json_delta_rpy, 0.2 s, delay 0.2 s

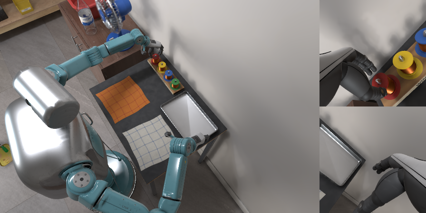R 543 -256 211, 0 0 -100, 99 10 0, 96, tips 15 -12 123, 21 106 124, 4 106 125. L 674 407 91, 0 0 -100, -100 2 0, 45, tips 17 -15 125, 20 -75 126, 4 -75 125. Base. Camera 260 -483 1250, 20 41 -89, 89 -46 -2

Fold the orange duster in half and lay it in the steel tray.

{"left": {"position": {"x": -12.4, "y": -2.6, "z": 5.8}, "grip": 0.90, "thumb": {"thumb_x": 0.3, "thumb_y": 5.1, "thumb_z": -0.1}, "index": {"index_x": 1.0, "index_y": -4.9, "index_z": -0.1}, "middle": {"middle_x": 0.0, "middle_y": -4.9, "middle_z": 0.1}}}
